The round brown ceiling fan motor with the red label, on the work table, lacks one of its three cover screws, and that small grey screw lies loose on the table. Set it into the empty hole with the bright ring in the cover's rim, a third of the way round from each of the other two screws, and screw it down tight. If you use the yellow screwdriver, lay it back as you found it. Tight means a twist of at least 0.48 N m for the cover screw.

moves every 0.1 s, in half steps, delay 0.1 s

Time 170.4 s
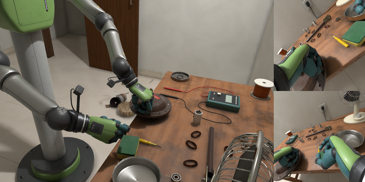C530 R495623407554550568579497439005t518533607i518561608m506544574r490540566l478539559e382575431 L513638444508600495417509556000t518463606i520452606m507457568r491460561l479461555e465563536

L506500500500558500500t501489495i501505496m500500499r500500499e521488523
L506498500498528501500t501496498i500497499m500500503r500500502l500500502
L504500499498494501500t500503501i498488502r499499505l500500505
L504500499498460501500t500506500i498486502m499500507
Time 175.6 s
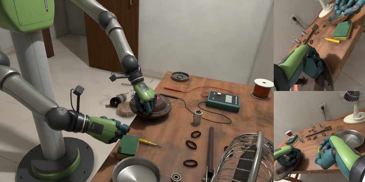C530 R495623407554550568579497439005t518533607i518561608m506544574r490540566l478539559e382575431 L514639444506600494436509576000t519465606i519445608m506456572r490460564l478461557e469562541

L498500501500430500500t500504500i500497500e472504460
L500500500500428500500t499499500i499503500m500500502r500500502l500500502e462494440
L499500498499432498500t500495500i500505499
L500500500499440498500t500496500i500505499m500500502
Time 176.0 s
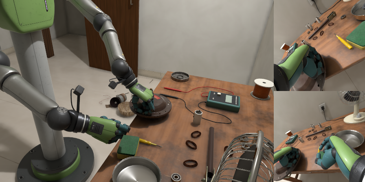C530 R495623407554550568579497439005t518533607i518561608m506544574r490540566l478539559e382575431 L514639444508600497405509529000t517465606i519445608m506457573r490460566l478461559e461563529

L498500501500448500500t500496500i500501499
L498500501502468499500t500498498i500503498
L498500501502488499500t501494496i501507496m500500497r500500498l501500498
Lt502491494i502511493r500500497
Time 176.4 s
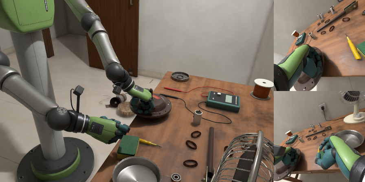C530 R495623407554550568579497439005t518533607i518561608m506544574r490540566l478539559e382575431 L514639444509600500401509505000t517465606i519445608m506457574r490460566l478461559e451559518

L500500500500502500500t502490495m500500497l501500497
L499500498500518500500t501489495i502511494m500500497r500500497
L499500498500534500500i499511493m500500497r500500497l501500498
L500500500500542500500t502489494m500500497r500500497l500500498
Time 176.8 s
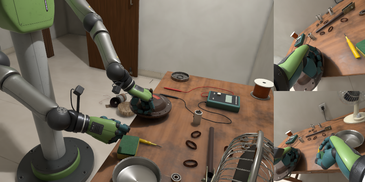C530 R495623407554550568579497439005t518533607i518561608m506544574r490540566l478539559e382575431 L514639444509600499401509514000t517465606i519446609m506456570r490460562l479461556e454561521

L501500502500552500500m500500497r500500497l500500498
L502500499500566500500e551504566
L502500499500572500500m500500497r500499497l500499498
L500500500500574500500
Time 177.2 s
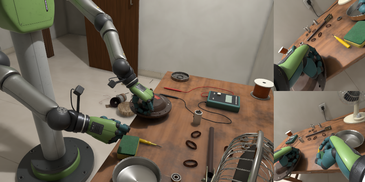C530 R495623407554550568579497439005t518533607i518561608m506544574r490540566l478539559e382575431 L514639444507600496416508554000t517465606i519446609m506456566r491460559l479461554e464564535

L500500500500562500500t501493497i501507496r500500499l500500499
L501500502500536500500t500499499i500502499m500500501r500501501l500501501
L501500502500502500500t500501500i500499500m500500502
L501502502500466500500t499502500i500499500r500500501
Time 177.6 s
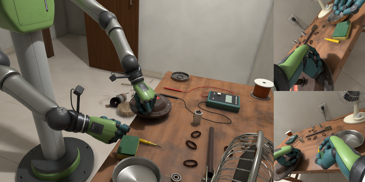C530 R495623407554550568579497439005t518533607i518561608m506544574r490540566l478539559e382575431 L514638443505600494439508579000t518464606i519445609m506456565r491460558l479460553e469562541

L501502502498440501500t499503500i500498499
L498500501498430501500t500504500i500497500e469504459
L500500500500426500500t500506501i499492499m500500502r500500502l500500502e460496441
L500500500501430498500t500504500m500500505r499500503e450490429
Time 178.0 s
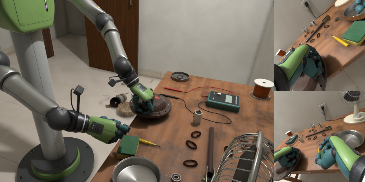C530 R495623407554550568579497439005t518533607i518561608m506544574r490540566l478539559e382575431 L514639444507600496412508546003t517468606i519442609m506456567r491460559l478461554e465564537

L498500501501440498500i499496499m500500506r500500503
L498500501502450499500i499499500m500500505r500500502l500500502
L498500501502472499500r500500502
L498500501r500500502
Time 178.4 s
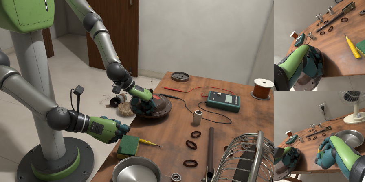C530 R495623407554550568579497439005t518533607i518561608m506544574r490540566l478539559e382575431 L514639444508600499401508508009t517471606i518437608m506457573r491460562l478461556e454560521

L501500502500498500500t500499500m500500501r500500502l501500502
L500500500t500498500r500500502
hold
Lt500497500i500504500r500499501l500500501
Lt500496500i500505500
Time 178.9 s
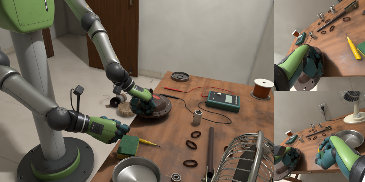C530 R495623407554550568579497439005t518533607i518561608m506544574r490540566l478539559e382575431 L514639444508600500401508506008t517469606i518437608m506457574r490460565l479461559e451560518

L500502500499498498500i501505500
Lt500497500i501505500
L500500500500502500500i501505500
L502500499500520500500t500498501i500505500
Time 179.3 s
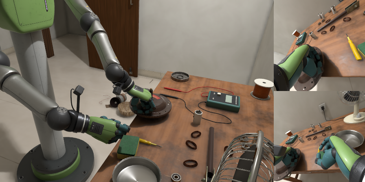C530 R495623407554550568579497439005t518533607i518561608m506544574r490540566l478539559e382575431 L514639444509600499401509505001t517465606i519442608m506457574r491459566l479461559e451559518

L502500501500538500500t500503500i500505499
L503500503500546500500t500499498i500503498
L502502499500558500500t501493496i502506495m500500497r499500497l500500498
L499500498500570500500t501488494i502510493l501500497e548502565
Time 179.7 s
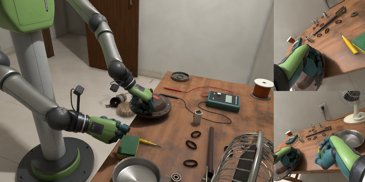C530 R495623407554550568579497439005t518533607i518561608m506544574r490540566l478539559e382575431 L515639444509600498404509528000t517466606i519447608m506457574r491459566l479461559e460563529

L499500498500574500500m500500497r500500497
L499500498501574502500i502512492m500500497r500500498
L498500499498554501500t501495498i500506497m500500499r500500499
L500500500498524501500t500501500i500500499m500500501r500500501l499500501
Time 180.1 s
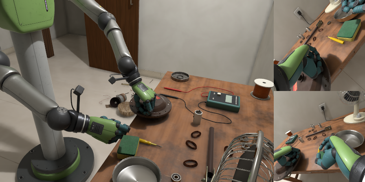C530 R495623407554550568579497439005t518533607i518561608m506544574r490540566l478539559e382575431 L514639444506600494436508576000t518464606i519446608m507457570r490460562l479461556e469562541

L500502500500490500500i501499500m500500502
L501502502500456500500t498503500i500498499l500500501
L499502502498436501500t499503500i500497500
L498500501498428501500t500504501i500496500e468502453
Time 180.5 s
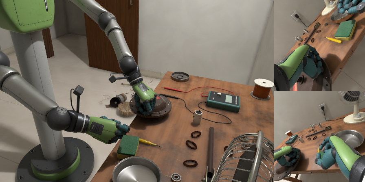C530 R495623407554550568579497439005t518533607i518561608m506544574r490540566l478539559e382575431 L514639444506600494429508570000t517465606i520444608m507457571r490460563l478461557e468563540

L498500501500426500500t501496501i500505500m500500503r500500503l500500502
L500500500501434498500t500496501i499505500
L498500499502442499500
L498502501500456500500t501501499i500501499
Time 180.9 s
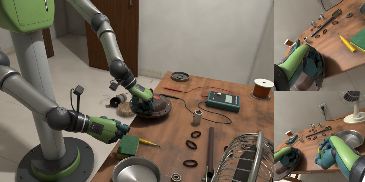C530 R495623407554550568579497439005t518533607i518561608m506544574r490540566l478539559e382575431 L514639444508600497404509525000t517465606i519446608m507457574r490460565l478461559e459563528

L498502501500480500500t502496497i501505496m500500499r500500499l501500499
L499502502502494499500t502491495i502509494m500500497r500500497l501500497
L498500501502496499500t501488494i502512493
L500500500500508500500m500500497r500500497l501500497
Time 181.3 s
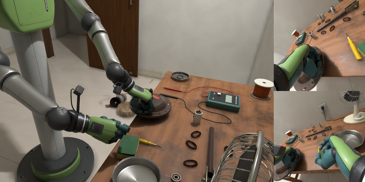C530 R495623407554550568579497439005t518533607i518561608m506544574r490540566l478539559e382575431 L514639444509600499401509505000t518465606i519446608m507457573r490460565l479461558e451560518

L501500498500530500500t501488494i502513492m500500497r500500497l501499498
L501500498499544498500m500500497l501499498
L501500498499550498500m500500497r500500497l500500498e555510567
L501500498500562500500e555500565
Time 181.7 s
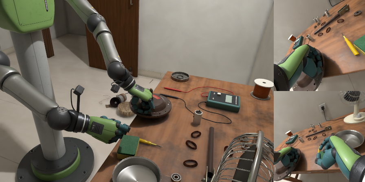C530 R495623407554550568579497439005t518533607i518561608m506544574r490540566l478539559e382575431 L514639444509600498403509523000t518465606i520446608m507457569r490460561l479460555e458563527

L501500498501574502500m500500497r500499497l500500498e548498563
L499500498500574500500e537494550
L500500500500568500500t501491495i501510494r500500499
L500500500500544500500t500497498i500504498m500500501r500501501
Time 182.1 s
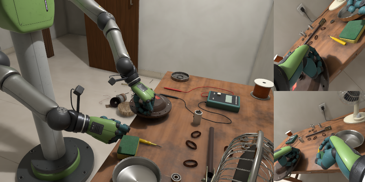C530 R495623407554550568579497439005t518533607i518561608m506544574r490540566l478539559e382575431 L514639444507600494426509567000t517465606i519446609m507457566r491459558l479460553e468562539

L498500501498512501500t499501500i498500500m500500502l500500501
L501502502500476500500t499502500i495498500
L501502504500446500500t500503500i499498499
L499502502500430500500t500504501i500497500
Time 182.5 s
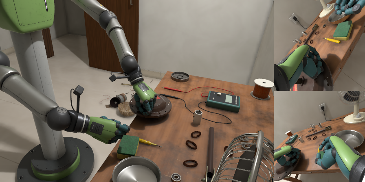C530 R495623407554550568579497439005t518533607i518561608m506544574r490540566l478539559e382575431 L514639444506600494434509575000t518465606i519445609m507457567r491460559l479460553e469562540

L501500502500426500500t500502501i500500499m500500506r500500505l500501504
L498500501500430500500t500496500m500500507r499500507l500501506
L498502501499438498500t500495500
L498502501499446498500
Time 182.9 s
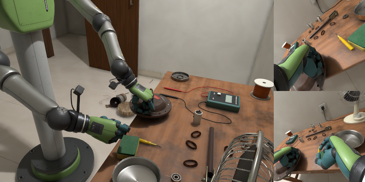C530 R495623407554550568579497439005t518533607i518561608m506544574r490540566l478539559e382575431 L514639444508600497406508532001t517467606i519444608m507457572r490460563l479461557e461563531

L498500501502464499500t501501500
Lt501498498i500503498m500500499r500500499
L500500500500494500500t502493496i501507496m500500497r500500497l501499498
L500500500500500500500t501489494i502511494
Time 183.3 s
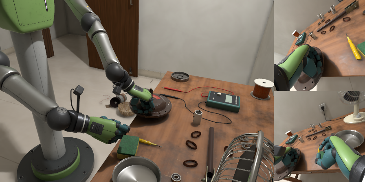C530 R495623407554550568579497439005t518533607i518561608m506544574r490540566l478539559e382575431 L514639444509600500401509506000t517465606i519445607m507457574r490460566l478461559e451560518

L502500499500518500500t501488494i502511494m500500497r500500497l501500497
L502500499500536500500i503512493m500500497r500500497l501500498e556518563
L502500499500544500500t502487493m500500497l500500498
L502500499500554500500m500500497r500500497l500500498
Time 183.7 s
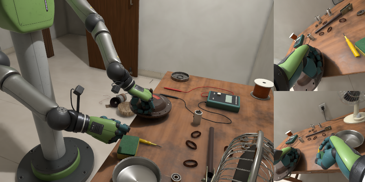C530 R495623407554550568579497439005t518533607i518561608m506544574r490540566l478539559e382575431 L514639444509600498402509518000t516465606i520446608m507457570r490460562l479461556e457562525

L502500499500566500500m500500497l500500498
L502500499500574500500m500500497r500499497l500499498
L500500500500574500500e536488544
L500500500500560500500t501493496i501507496r500500499l500500499
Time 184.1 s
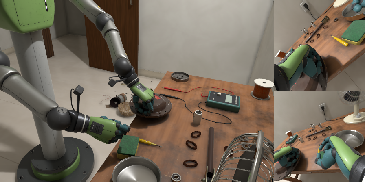C530 R495623407554550568579497439005t518533607i518561608m506544574r490540566l478539559e382575431 L514639444507600495421509560000t517465606i519446608m507457566r490460559l478460554e467564538

L500500500498532501500t500499500i500501500m500500501r500501501l500501501
L500500500498498501500t499501500i500499500
L501502502500462500500t498502500i500498499
L501502502500440500500t499503500i500497499m500500501
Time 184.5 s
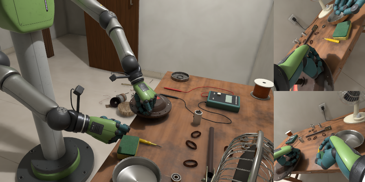C530 R495623407554550568579497439005t518533607i518561608m506544574r490540566l478539559e382575431 L514639444506600493437509577000t518465606i519445609m507457566r490460559l478460554e470562541

L498500501498432501500t499504500
L498500501500428500500t500507501i499494500m500500503r500500502l501500502
L498500501500434500500t500505500m500500505l500499503
L498500499500442500500t500502500i499496500m499500506r500499504l500500503
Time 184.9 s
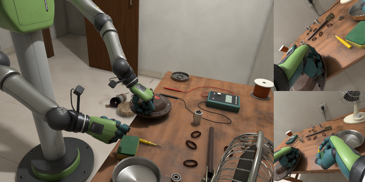C530 R495623407554550568579497439005t518533607i518561608m506544574r490540566l478539559e382575431 L514639444508600497406508533007t517470606i518440608m507457568r490461560l478461555e460563529

L498502501502452499500t501500501r500499504l500500503
L496500499501474498500t501500501
L498500501m500500501r500500502
Lr500500502l501500501
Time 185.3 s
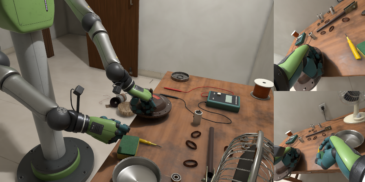C530 R495623407554550568579497439005t518533607i518561608m506544574r490540566l478539559e382575431 L514638444509600499401509506009t517470606i518437608m506457573r490460564l478460558e452560519

hold
Lt500496500i501505500m500499501
L498502499501500502500t500495500
L498504499501498502500i501505500
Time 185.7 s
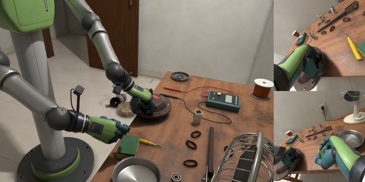C530 R495623407554550568579497439005t518533607i518561608m506544574r490540566l478539559e382575431 L514639444509600499401509506006t518469606i518439608m506457574r490460566l479460559e451560519

Lt500497500i500505500
L502502499502504499500i500505500
L502500499502520499500t500498501i500505500
L500500500500534500500t500501501i500503500e557520567
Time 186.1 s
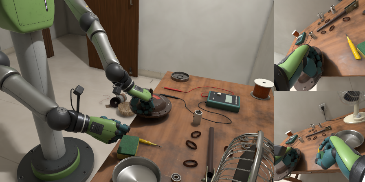C530 R495623407554550568579497439005t518533607i518561608m506544574r490540566l478539559e382575431 L514639444508600500401508506000t517465606i519445608m506456574r490460566l479460559e450559517

L501502504500538500500t501498498i501504497m500500499r500500499
L500502500500546500500t501493495i502508494m500500497r500500497l500500497
L499502498501562502500t501492495i502508494
L499500498498574501500t501490495i502511494m500500497r500500497
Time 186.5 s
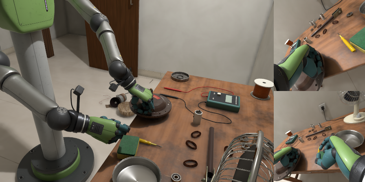C530 R495623407554550568579497439005t518533607i518561608m506544574r490540566l478539559e382575431 L514639444508600498407509535000t518465606i519445608m506456573r490460565l479460559e461563531

L499500498498574501500m500500497r500500497l501500498
L499500498500564500500t501493497i501508496m500500498r500500499l500500499
L499500498500536500500t500499499i500502499m500500501r500500501l500500501
L498500501500504500500t500501500i501499500m500500502e504494501
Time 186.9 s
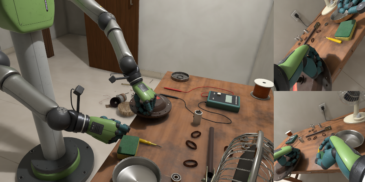C530 R495623407554550568579497439005t518533607i518561608m506544574r490540566l478539559e382575431 L514639444506600494436508577000t518465606i519445608m506456569r490460562l479460556e469563540

L498502501500470500500t499502500i500498500l500500501e495500491
L501502502498444501500t499503501i500498500e481508478
L498500501498430501500t500504500i500497500e468508461
L500500500500426500500t500499501i500502500m500500503r500500503l501501503e458500441
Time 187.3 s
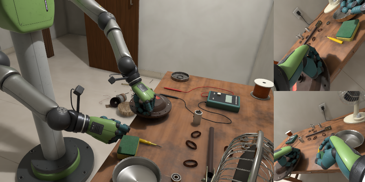C530 R495623407554550568579497439005t518533607i518561608m506544574r490540566l478539559e382575431 L514639444506600495424508564001t518466606i519444608m506456571r490460563l478460557e467563539

L500500500500432500500t500496501i500505500
L498500501501442498500t500496501
L501502502502448499500t500497500i500501499
L499504502502466499500t500499499i500503498
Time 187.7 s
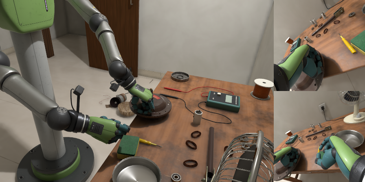C530 R495623407554550568579497439005t518533607i518561608m506544574r490540566l478539559e382575431 L514639444508600499402508516000t517465607i519446609m506456574r490460566l479461560e454560521

L499504502502486499500t502493496i502508495m500500498r500499498l500499498
L499502502500494500500t502489494i502513492m500500497r500500497l500500497
L498502501t502487493i502513492m500500497l501500497
L499502498500514500500i501514491m500500497r500500497l501500497
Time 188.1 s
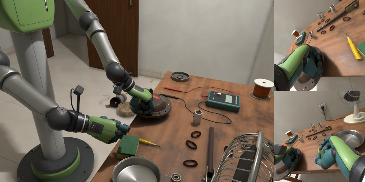C530 R495623407554550568579497439005t518533607i518561608m506544574r490540566l478539559e382575431 L514639444508600500400508505000t518465606i521446608m506456572r490460564l479461558e450559517

L499502498502530499500m500500497r500500497
L500502500500538500500m500500497r500500497l500500498
L500502500500540500500m500500497r500500497l500500498
L500502500500554500500
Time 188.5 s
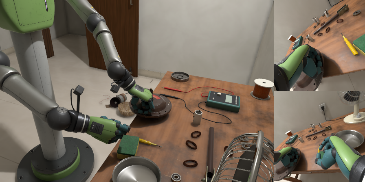C530 R495623407554550568579497439005t518533607i518561608m506544574r490540566l478539559e382575431 L514639444508600499403508523000t518465606i519446609m506456569r491460561l479461555e458562526

L499502498500570500500m500500497r500499497l500499498e548502563
L499502498500574500500
L499502498500570500500t501488493i502513492m500500498
L500502500500552500500t501494497i501506497m500499500r500500501
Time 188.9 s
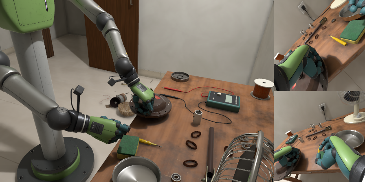C530 R495623407554550568579497439005t518533607i518561608m506544574r490540566l478539559e382575431 L514639444507600496424508564000t518465606i519446609m506456565r491459558l479460553e467563538

L500502500498522501500t500501500i499500500m500500502r500501501l500501501
L498502501500486500500i499499500m500500502
L499502502500454500500t499502500i500498500
L499502502500436500500t499503500i500497500
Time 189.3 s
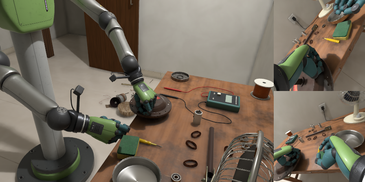C530 R495623407554550568579497439005t518533607i518561608m506544574r490540566l478539559e382575431 L514639443506600494436508576000t518465606i519445609m506456566r491460559l479461553e469563540

L501502502500426500500t500505500i500496500e465500450
L500502500500428500500t500496500i500501499m500501508r499500508l500500506
L500500500499436498500t500496501i500501500
L500502500499444498500t500497501i500501500
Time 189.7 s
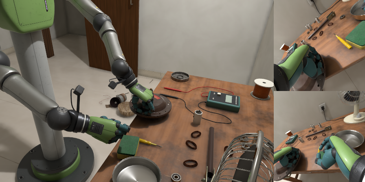C530 R495623407554550568579497439005t518533607i518561608m506544574r490540566l478539559e382575431 L514639444507600497407508536003t517467606i519442608m507456568r491461560l479461555e462563531

L501502502502456499500
L499502502502476499500t501498499i500504498m500500499r500499499
Lt502493496i501509495m500500497r500500497l501500498
L501500502500496500500t502489493i502513492
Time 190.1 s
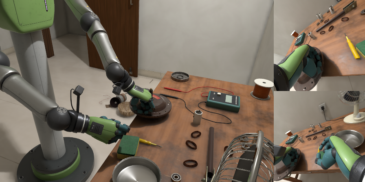C530 R495623407554550568579497439005t518533607i518561608m506544574r490540566l478539559e382575431 L514639444508600500401508507000t517464606i519444608m507457574r490460566l478461559e451559518

L500500500500502500500m500500497r500500497l501499497
L502500499499520498500t501489494i502512493m500500497r500500497
L501500498499534498500m500500497r500500497l501500498
L500500500500538500500t503487494i500512493m500500497r500500497l500500498
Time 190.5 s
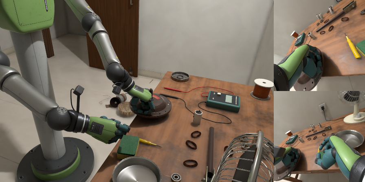C530 R495623407554550568579497439005t518533607i518561608m506544574r490540566l478539559e382575431 L514639444508600499401508512000t516464606i521445608m507457570r490460562l479460556e454561521

L502500499500546500500m500500497l500500498
L502500499500562500500i501512492m500500497r500499497l500500498e547504561
L502502499500572500500e546498557
L502502499500572500500t503487493m500499497r500499498l500499498
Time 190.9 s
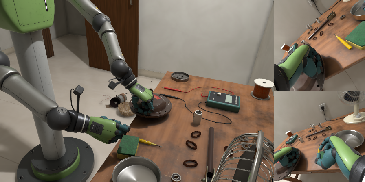C530 R495623407554550568579497439005t518533607i518561608m506544574r490540566l478539559e382575431 L514639444508600497412508547000t517464606i519445608m507457566r490460559l479460554e464564534

L499502498500564500500t501492496i501508495m500500499
L499500498500538500500t499498499i500502499m500500501r500500501l500500501
L499502498498504501500t498501500i500499500
L500502500498468501500t498502500
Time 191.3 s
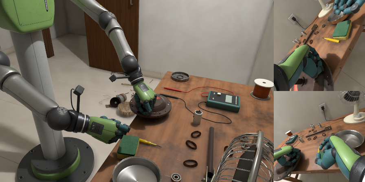C530 R495623407554550568579497439005t518533607i518561608m506544574r490540566l478539559e382575431 L514639443506600494440508580000t519464606i519445609m507457564r490459558l478459552e469562541

L501502502500444500500t499503500i500497500
L501500502500430500500t500504500i500497500
L499502502500426500500t500507501i499492500m500500502r500501502l500500501e464492442
L498502501500432500500t501507501m500500505r500501504l500500503e461480430
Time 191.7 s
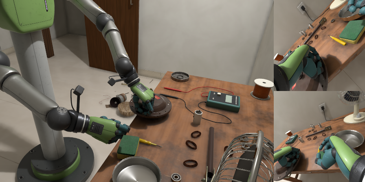C530 R495623407554550568579497439005t518533607i518561608m506544574r490540566l478539559e382575431 L514639444507600496412508548003t517467605i519442608m507456566r490459559l478460554e463564533

L500500500501442498500i499495500m500500506r500500504e449478425
L500502500502450499500t501504502i499499500m500500505r500499503l500500503
L498502501500468500500t501503501m500500504r500500502
Li500501500r500500502l500500502
